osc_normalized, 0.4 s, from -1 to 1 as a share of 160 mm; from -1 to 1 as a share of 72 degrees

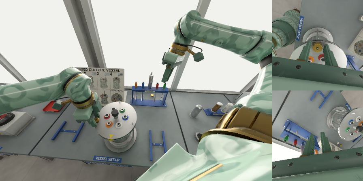R 348 -363 1161, 0 24 -97, -25 94 23, 18. L 409 -15 1037, 0 0 -100, 85 -53 0, 34. Base. Head -34 42. Camera 126 -47 1410, 62 -41 -67, -55 -83 0

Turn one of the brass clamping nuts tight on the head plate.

[0.000, 0.000, 0.000, 0.000, 0.000, 0.000, 0.68, 0.001, 0.001, 0.000, 0.001, 0.005, 0.338, 0.38, 0.000, 0.000, 0.000, 0.000, 0.000]
